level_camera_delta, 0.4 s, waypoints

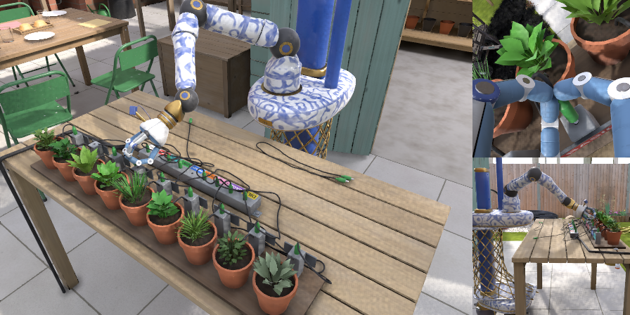R -326 607 838, -67 47 -58, -2 77 64, 1, tips 0 -7 133, 10 6 133, -7 3 132. Base. Camera 736, -1 58 81, 100 1 0

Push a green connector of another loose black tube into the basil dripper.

R500508497500500500499t500503498i495497497m504499498 B500500500
